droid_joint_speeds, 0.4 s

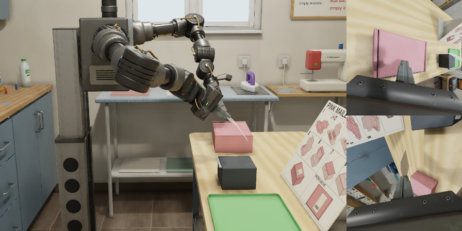R joints 66 76 -90 140 -18 -45 18, 476 -295 1036, 76 30 -57, -61 3 -79, 0. L joints 99 26 -126 116 -22 -23 -23, 526 56 979, 35 -51 -78, -25 -86 45, 0. Torso joints 805. Base. Camera 229 -1747 1385, 4 97 -23, 100 -4 -1

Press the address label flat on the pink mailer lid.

[0.76, -1.15, -0.48, -0.10, -1.21, -0.48, 1.80, 1.00, -0.01, -0.16, 0.01, -0.85, -0.13, 0.95, -0.07, 1.00, -0.001, 0.000, 0.000, 0.000]
